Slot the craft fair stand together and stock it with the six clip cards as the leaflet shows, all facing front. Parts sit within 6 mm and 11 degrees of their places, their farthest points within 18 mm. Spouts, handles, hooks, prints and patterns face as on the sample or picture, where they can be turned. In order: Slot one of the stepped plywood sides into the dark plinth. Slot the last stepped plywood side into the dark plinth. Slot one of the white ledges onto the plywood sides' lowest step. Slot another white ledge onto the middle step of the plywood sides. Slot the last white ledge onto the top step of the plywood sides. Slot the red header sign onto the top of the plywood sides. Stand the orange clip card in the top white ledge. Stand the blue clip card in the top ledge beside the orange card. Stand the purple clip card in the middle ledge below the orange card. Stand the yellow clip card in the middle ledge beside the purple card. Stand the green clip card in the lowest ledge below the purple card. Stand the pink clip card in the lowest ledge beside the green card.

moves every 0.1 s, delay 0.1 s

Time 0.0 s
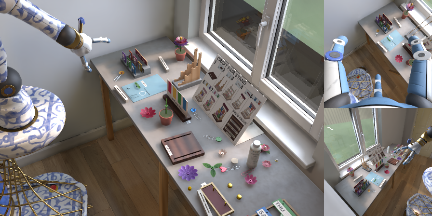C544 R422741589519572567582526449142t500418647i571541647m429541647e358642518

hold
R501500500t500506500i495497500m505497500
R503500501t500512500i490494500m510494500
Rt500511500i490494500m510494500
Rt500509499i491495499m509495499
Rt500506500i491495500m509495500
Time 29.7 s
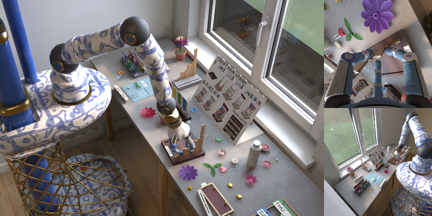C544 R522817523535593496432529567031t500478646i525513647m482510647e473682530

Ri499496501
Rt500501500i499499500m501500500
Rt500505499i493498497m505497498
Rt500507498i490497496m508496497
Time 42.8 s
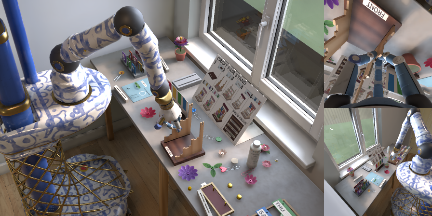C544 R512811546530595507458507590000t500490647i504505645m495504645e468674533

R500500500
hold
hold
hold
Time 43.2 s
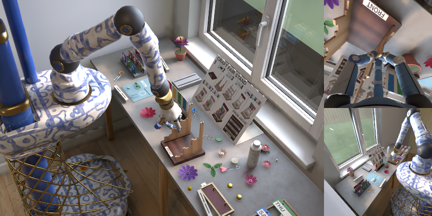C544 R512811546529595507458507590000t500490647i504504645m495504645e468674533

R499501500
R499503500
R500504500
R500503500
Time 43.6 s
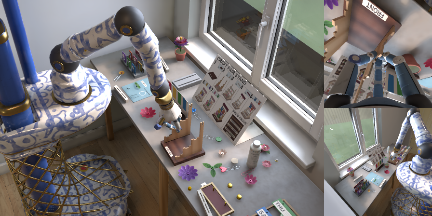C544 R512811546529595507458507590000t500490647i504504645m495504645e469675533

R500502500
R500502500
R500502500
hold
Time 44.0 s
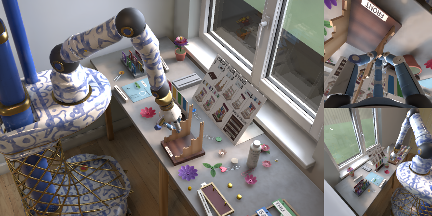C544 R512812546529595507458507590000t500490647i504504645m495504645e469676533

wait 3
R499499500
R499497500
R500495500
R500494500
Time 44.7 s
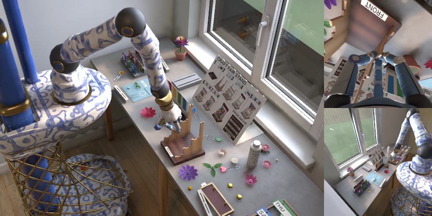C544 R512812546529595507458507590000t500490647i504504645m495504645e469675533

R500496500
hold
hold
hold
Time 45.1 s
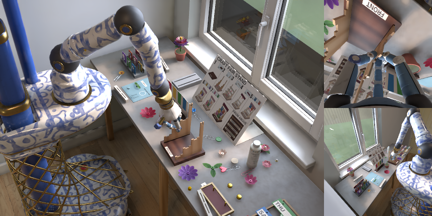C544 R512811546529595507458507590000t500490647i504505645m495504645e468674534

hold
hold
hold
R500500500500499499500
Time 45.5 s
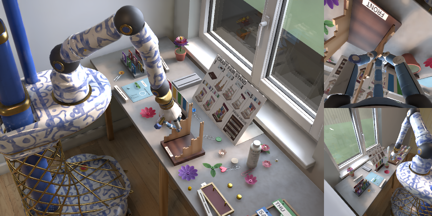C544 R512811546529595507458507590000t500490647i504505645m495504645e468674534

R499500500500499498500
hold
R500500500
hold
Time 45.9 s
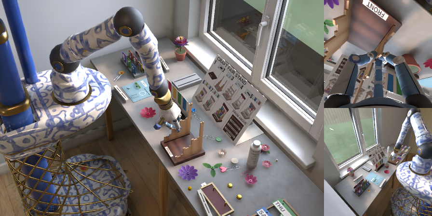C544 R512811546531595507457508590000t500490647i504505645m495504645e468674532

hold
hold
hold
hold
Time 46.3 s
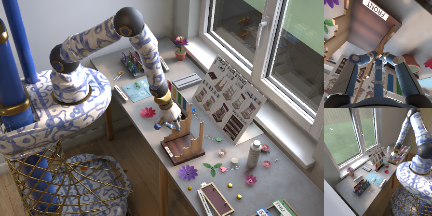C544 R512811546531595507457508590000t500490647i504505645m495504645e468674532

R500501500
R500502500
R500502500
R500502500
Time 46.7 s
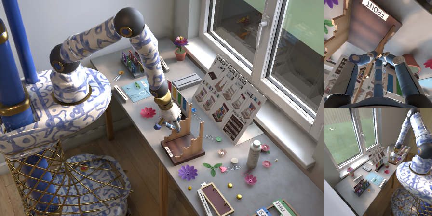C544 R512811546531595507457508590000t500490647i504505645m495504645e468675532

R500503500
R500503500
hold
hold
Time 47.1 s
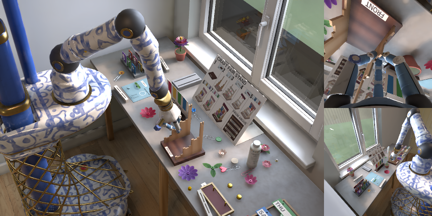C544 R512812546531595507457508590000t500490647i504505645m495504645e469676531

hold
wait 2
R500501499
R500502499
R500504500
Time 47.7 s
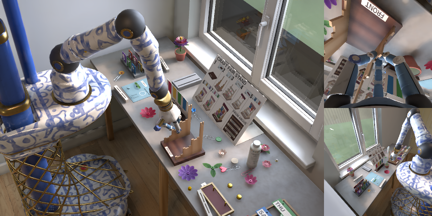C544 R512813546531595507457508590000t500490647i504505645m495504645e469676531

R500505500
R500505500
R500505500
R500505500
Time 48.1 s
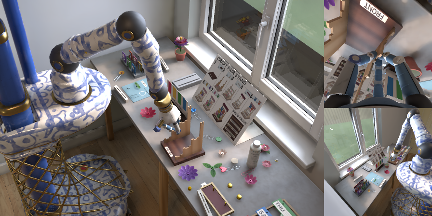C544 R512814546531595507457508590000t500490647i504505645m495504645e470677531

R501505500
R501505500
R500506500
R500506500
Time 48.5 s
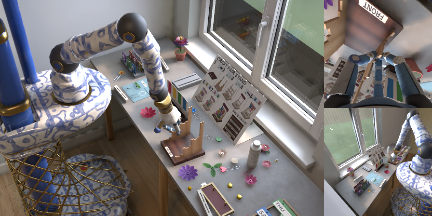C544 R512816546531595507457508590000t500490647i504505645m495504645e471679530

R500506500
R500505500
hold
hold
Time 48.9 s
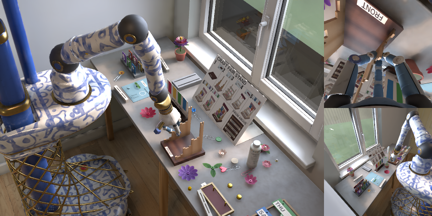C544 R512817546531595507457508590000t500490647i503505645m495504645e472680530

hold
R500501500t500508496i492494495m508495495
R500500500t500501500i499500500m501500500
Rt500499500i500500499m500501500
Rt500499499i500500499m500500499
Rt500498499i500500499m499500499
Rt500498499i501501499m499501499
Rt500492500i508504500m493504500
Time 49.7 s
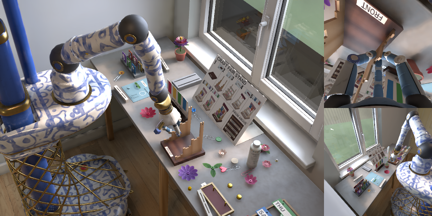C544 R512817546531595507457508590005t500487647i506506646m492506645e472680530

Rt500492500i510504501m491504501
Ri509503501
Rt500498500i506502501m495502501
R499498500t500499500m497502501
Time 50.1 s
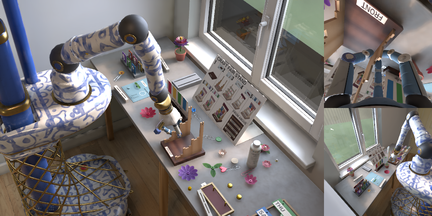C544 R512817546531595507457508590022t500479647i515510646m485509646e472680530

R497490499t500494500i507504500m493504500
R495482498t500488500i511506500m489506500
R493476498t500488500i511506500m489506500
R493471499499499500500
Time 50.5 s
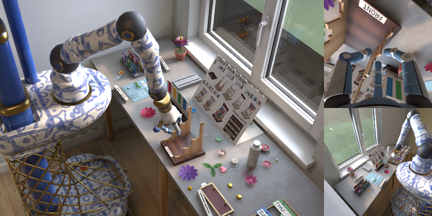C544 R511813545531595507457508590037t500473647i522513647m478513646e469676530

R491464504498495500500i504502500
R489457509497491501500
R487452513496488501500
R487450515495487501500
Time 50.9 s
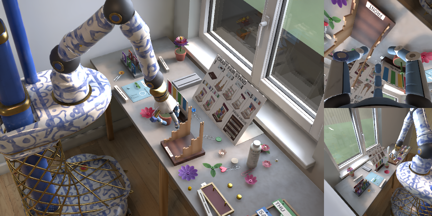C544 R507798547531595506451510587053t500465647i530517647m470517647e458663537

R486450517494486501500
R485451519494484501500
R481454523495483501500
R478457526495483501500
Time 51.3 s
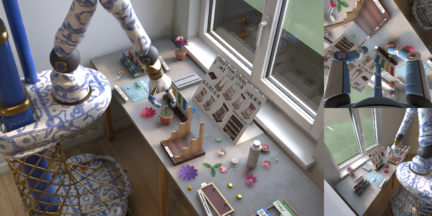C544 R501776554529596505434517573054t500465647i530518647m470517647e438648550

R475463531496482501500
R473469534496481502500
R470476538497480502500
R468482540498480502500
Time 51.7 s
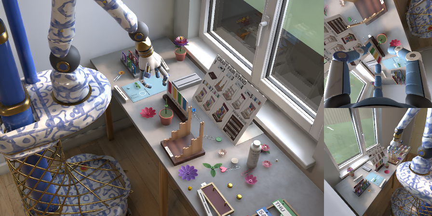C544 R490760567527596505417520553054t500465647i530518647m470517647e416642555

R466489541499481502500
R465495542500482502500
R465498543500482503500
R465500543500482503500
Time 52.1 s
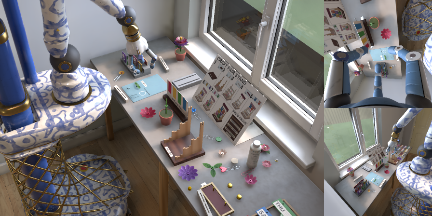C544 R475755585523597510406520527054t500465647i530518647m470517647e403642555

R465502543500481502500
R465505543500481502500
R466512542500481502500
R468520540499481501500
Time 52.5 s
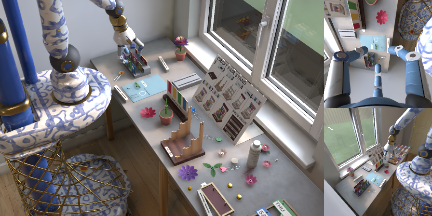C544 R460756603518597514402518501054t500465647i530518647m470517647e401642555

R472530535498481500500
R477539530498483499500
R483547523498485498500e545511542
R487551516499487498500e533517553
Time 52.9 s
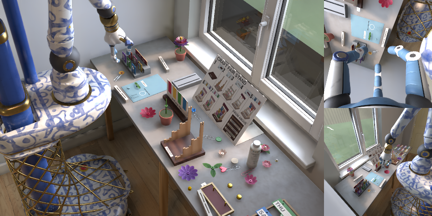C544 R448768617515598514405518475054t500465647i530518647m470517647e414643564

R491547509499490498500
R495540504498493497500
R497537500498494497500
R498541500498494497500e453535571
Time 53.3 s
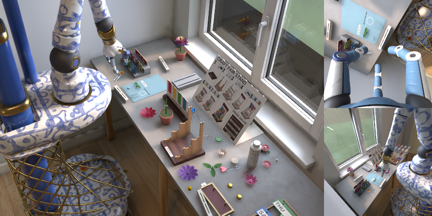C544 R444787622516598513411520460054t500465647i530517647m470517647e422650587

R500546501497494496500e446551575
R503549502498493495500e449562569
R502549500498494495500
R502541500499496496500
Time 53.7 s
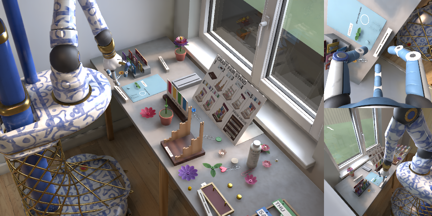C544 R443807622519598511415522451054t500465647i530517647m470517647e403670616

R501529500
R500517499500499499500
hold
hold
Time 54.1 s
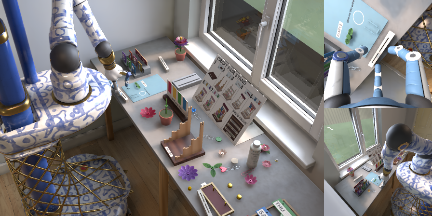C544 R444820622522597511418524448054t500465647i530517647m470517647e395688628

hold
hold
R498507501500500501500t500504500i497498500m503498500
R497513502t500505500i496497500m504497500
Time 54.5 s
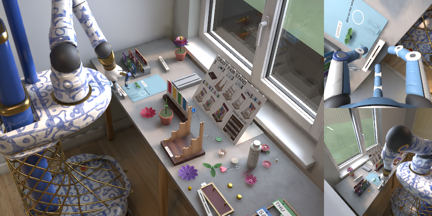C544 R444820622522597511418524448054t500465647i530517647m470517647e394688628

R498514501t500505500i496497500
R499513501t500505500i496498500m504498500
R500508500t500505500i495498500m504498500
Rt500505500i495498500m504498500
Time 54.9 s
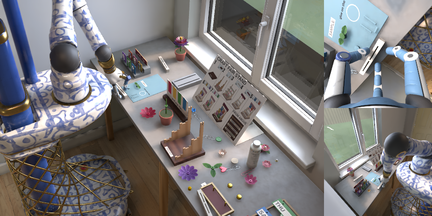C544 R443826623521597511418524448043t500471647i526515647m474515646e394694631

Rt500505500i496497500m504498500
Rt500505500i496497500m504498500
Rt500505500i496497500m504498500
Rt500505500i495498500m504498500
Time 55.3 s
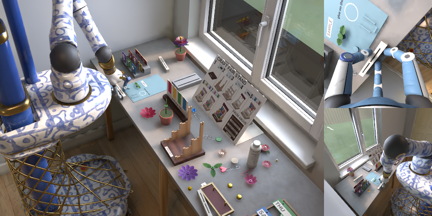C544 R443827623521597511418524448031t500477647i521512647m479512647e394695631

Rt500506500i495497500m504497500
Rt500501500i495497500m504497500
Ri500499500m504497500
Rm505497500
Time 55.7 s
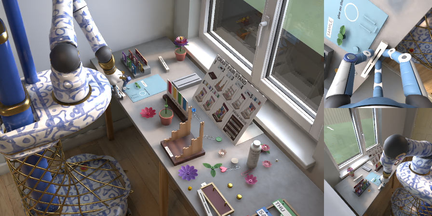C544 R443827623521597511418524448022t500481648i516510647m483510647e394695631

Rm505497499
Rm505496499
Rt500506497i494496497m505496497
Rt500515493i484490491m513491491
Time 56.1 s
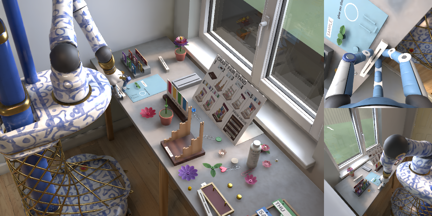C544 R443827623521597511418524448020t500480648i516510647m488508647e394695631

Rt500522488i476486484m521486484
Rt500524487i480486486m520484484
R500498500t500523488i483486487m518485485
R500490500
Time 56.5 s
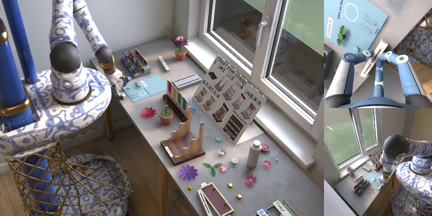C544 R443827623521597511418524448009t500482646i506507643m495507643e394695631

R500481499501501500500
R501477495501508501500
R503477491500516501500
R505481485500525501500
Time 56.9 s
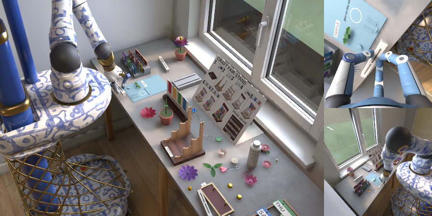C544 R443819621521597510414524455008t500482646i506507643m495508643e398683626

R505486481500532501500
R506489480500535501500
R506489480500535501500
R506489480500535502500
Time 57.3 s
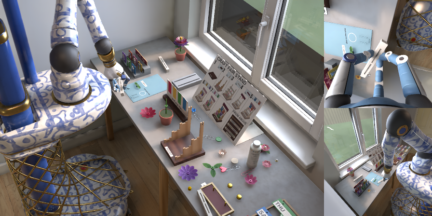C544 R445813614522597501403522492008t500482646i506507643m495508643e406676621

R506489480500534502500
R507490480500534501500
R506490480500535501500
R506491480500535501500
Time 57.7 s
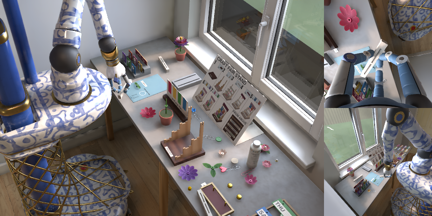C544 R448809605518598491412520542008t500482646i506507643m495508643e418668613

R507491480500535501500
R507491480501534501500
R508491480501534501500
R508492480500535502500
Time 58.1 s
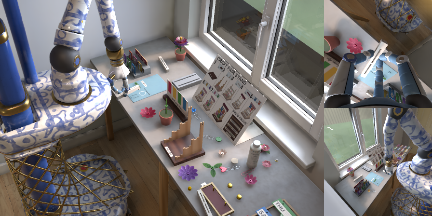C544 R451805596510598485445518581008t500482646i506507643m495508643e430663604

R508493480500535502500
R509494480501534501500
R509495480501534500500
R509496481500534500500
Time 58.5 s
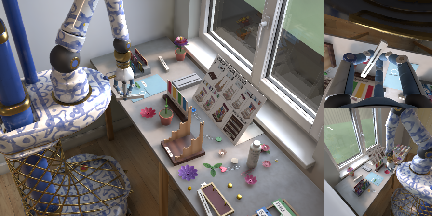C544 R455802587499599484493516598008t500482646i506507643m495508643e440660593

R510497481500535500500
R510498481501535500500
R510499481501534500500
R511500481500534500500
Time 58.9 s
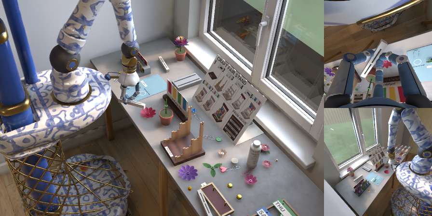C544 R459801579491599487543515589008t500482646i506507643m495508643e447659584

R511501481500535499500
R511500481500535499500
R510500481500534499500
R510500481500534499500
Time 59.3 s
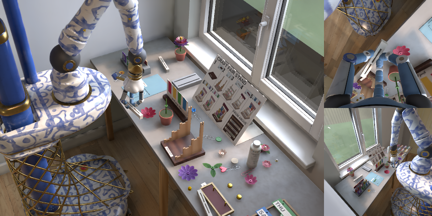C544 R463801571487599494582514556008t500482646i506507643m495508643e452660575

R511500481500535499500
R511500481500535499500
R510500481500534498500e505501485
R511500481499534498500e504501488
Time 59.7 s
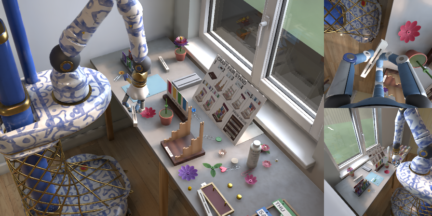C544 R468801562487599502599513507008t500482646i506507643m495508643e456660566

R512500482499534499500e505502488
R513501483499534499500e505503489
R514502483499535499500
R514502484499535500500
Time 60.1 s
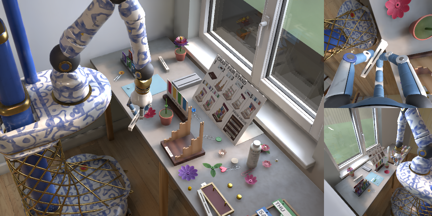C544 R473801555491599507590511457008t500482646i506507643m495508643e458661561

R516502484499535500500
R516503485498534499500
R517504485498534499500
R517503486498535500500
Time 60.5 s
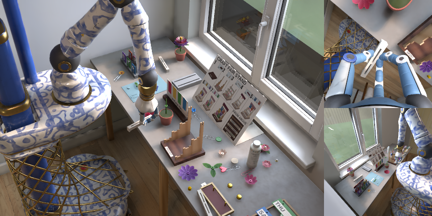C544 R481802547496600509550510414008t500482646i506507643m495508643e462664558

R518503486498534500500
R519504487498534500500
R518504487498535500500
R519504486498535500500
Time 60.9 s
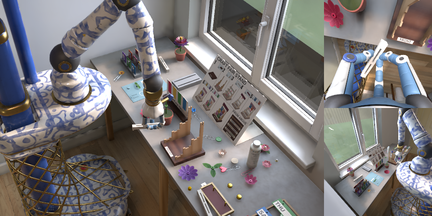C544 R488804542500600509508509401008t500482646i506507643m495508643e465667560

R519504487498534499500
R520505487498535500500
R520504488498535500500
R520504488498534500500
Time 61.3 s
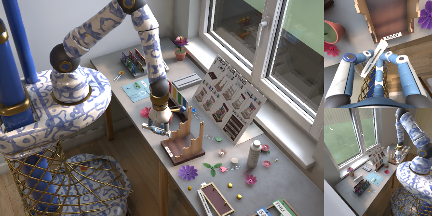C544 R496806536503600506456506410008t500482646i506507643m495508643e470673564

R519505487498534500500
R518509488498533500500
R517513490498529500500
R510517493499518500500
